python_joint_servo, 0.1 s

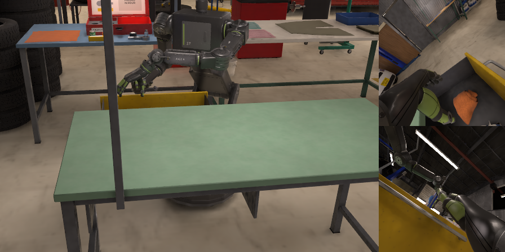R joints -37 11 14 105 150 -57 -132, 312 -220 741, 83 49 -27, 23 14 96, 0, tips 65 95 80, 23 80 105, 5 84 111, -13 78 106, -36 112 97. L joints 77 3 -81 72 68 -51 11, 525 -168 827, 5 -9 -99, -50 86 -10, 88, tips 15 5 124, 21 -98 126, 4 -98 125, -12 -98 121, -28 -99 105. Torso joints 308. Base. Camera 2133 746 1529, -84 -32 -43, -36 93 1
right.servo_j([-0.644, 0.189, 0.248, 1.836, 2.625, -1.002, -2.297])
right.gripper.move(0.000)
right.move_thumb(0.065, 0.095, 0.080)
right.move_index(0.023, 0.080, 0.105)
right.move_middle(0.005, 0.084, 0.111)
right.move_ring(-0.013, 0.078, 0.106)
right.move_little(-0.036, 0.112, 0.097)
left.servo_j([1.343, 0.044, -1.415, 1.264, 1.180, -0.897, 0.191])
left.gripper.move(0.088)
left.move_thumb(0.015, 0.005, 0.124)
left.move_index(0.021, -0.098, 0.126)
left.move_middle(0.004, -0.098, 0.125)
left.move_ring(-0.012, -0.098, 0.121)
left.move_little(-0.028, -0.099, 0.105)
torso.move(0.308)
base.move(0.000, 0.000, 0.000)

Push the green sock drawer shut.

right.servo_j([-0.641, 0.180, 0.254, 1.808, 2.634, -1.039, -2.309])
right.move_index(0.023, 0.081, 0.105)
right.move_ring(-0.013, 0.079, 0.106)
right.move_little(-0.036, 0.114, 0.094)
left.servo_j([1.386, 0.171, -1.388, 1.443, 1.193, -0.970, 0.272])
left.move_index(0.021, -0.099, 0.125)
left.move_middle(0.004, -0.099, 0.125)
left.move_little(-0.028, -0.099, 0.106)
